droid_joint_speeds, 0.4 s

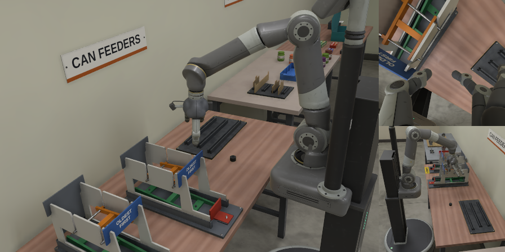R joints -1 4 19 114 -20 67 56, 485 156 1048, 7 3 -100, 60 -80 1, 47, tips 0 -36 176, 30 124 157, 0 34 178, -30 124 157. Torso joints 707. Base. Camera -256 1161 1748, 54 -70 -46, -81 -58 -7

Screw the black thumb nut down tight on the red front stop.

[0.08, -0.09, -0.13, 0.29, 0.06, -0.34, 0.67, 0.69, 0.000, 0.000, 0.000, 0.000, 0.000, 0.000, 0.000, 0.000, 0.000, 0.000, 0.000, 0.000, 0.000, 0.000, 0.000, 0.000]
